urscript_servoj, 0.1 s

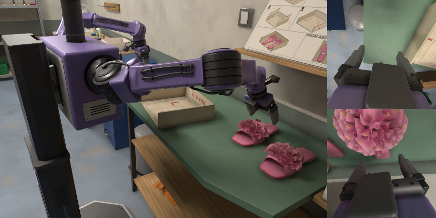R joints 120 59 45 91 -80 -55 -129, 633 -393 902, 49 -7 -87, 4 100 -6, 94. L joints 139 61 43 113 -51 -85 57, 494 287 967, 17 -3 -98, -18 -98 0, 94. Torso joints 698. Base. Camera -194 -826 1335, 54 72 -44, 81 -59 2
servoj([2.0990, 1.0221, 0.7807, 1.5901, -1.4016, -0.9666, -2.2555]) # right
rq_move(0) # right
servoj([2.4248, 1.0650, 0.7535, 1.9721, -0.8972, -1.4860, 0.9886]) # left
rq_move(0) # left
set_torso([0.698])
set_base([0.000, 0.000, 0.0000])

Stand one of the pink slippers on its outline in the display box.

servoj([2.0729, 0.9784, 0.7821, 1.5448, -1.3464, -0.9964, -2.2850]) # right
set_base([0.000, 0.000, 0.0001])
